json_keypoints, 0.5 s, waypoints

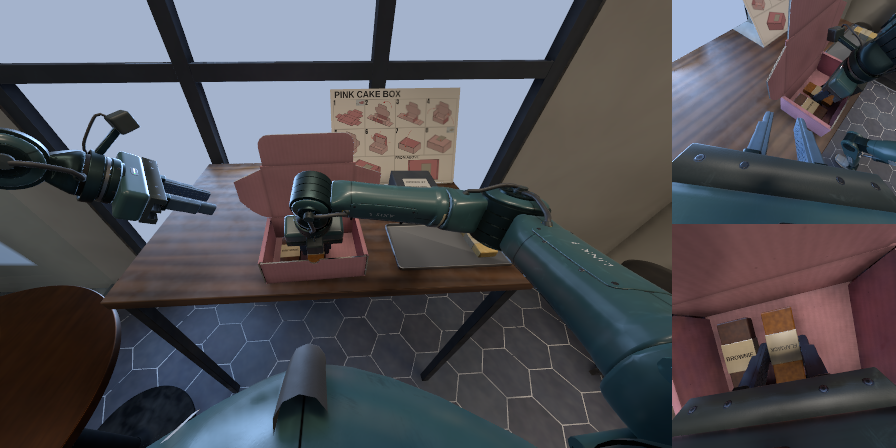R 470 1 863, 32 1 -95, -1 -100 -2, 40. L 471 197 1015, 44 -62 -65, -87 -47 -14, 30. Base. Head -6 42. Camera 112 -9 1260, 74 -8 -67, -11 -99 0
{"right": {"points": [431.1, -0.6, 976.6, 470.1, 30.8, 863.5, 469.5, -29.0, 862.6]}, "left": {"points": [418.9, 271.5, 1092.7, 449.3, 185.3, 1010.9, 493.4, 208.8, 1018.2]}, "base": [0.0, 0.0, 0.000], "head": [-0.106, 0.732]}

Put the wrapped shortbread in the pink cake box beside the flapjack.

{"right": {"points": [431.1, -1.0, 989.7, 469.8, 35.5, 876.7, 469.8, -34.0, 875.6]}, "left": {"points": [419.0, 271.0, 1092.6, 449.4, 185.1, 1010.5, 493.5, 208.5, 1017.9]}, "base": [-0.1, 0.2, 0.000]}
